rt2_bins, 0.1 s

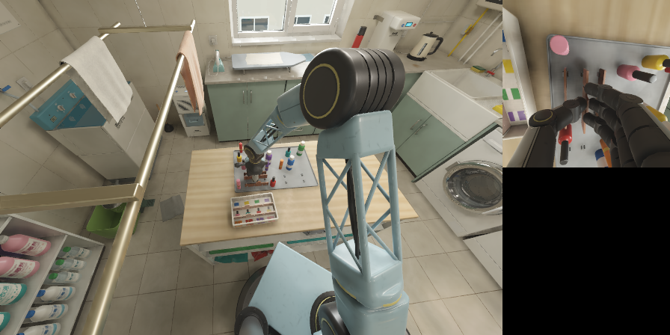R 481 509 76, 15 11 -98, 79 59 18, 0, tips 0 -11 175, 30 5 176, 0 12 179, -30 5 176. Base. Head 31 53. Camera 4 242 875, 51 31 -80, 51 -86 0

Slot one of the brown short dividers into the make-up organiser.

0 121 126 138 125 130 144 255 128 128 128 128 128 128 128 128 128 128 128 128 128 128 128 128 128
